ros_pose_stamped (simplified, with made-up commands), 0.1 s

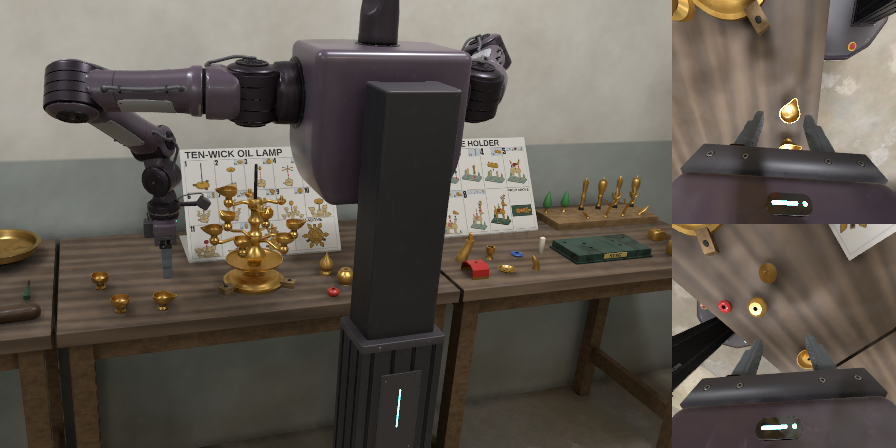R 369 -152 920, 0 1 -100, 79 -61 0, 62. L 329 349 877, -1 -3 -100, -99 12 0, 57. Base. Camera -1130 516 1536, 87 -34 -35, -34 -94 6
right_pose: {position: {x: 0.3691, y: -0.1520, z: 0.9202}, orientation: {x: -0.897, y: -0.441, z: -0.002, w: 0.002}}
right_gripper: {position: 0.0616}
left_pose: {position: {x: 0.3289, y: 0.3492, z: 0.8767}, orientation: {x: 0.665, y: -0.747, z: 0.010, w: 0.013}}
left_gripper: {position: 0.0571}
base: {forward: 0.0000, left: 0.0000, turn_left: 0.000}

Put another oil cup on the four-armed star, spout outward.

right_pose: {position: {x: 0.3692, y: -0.1522, z: 0.9199}, orientation: {x: -0.897, y: -0.442, z: -0.002, w: 0.002}}
left_pose: {position: {x: 0.3199, y: 0.3594, z: 0.8528}, orientation: {x: 0.662, y: -0.750, z: 0.002, w: 0.001}}
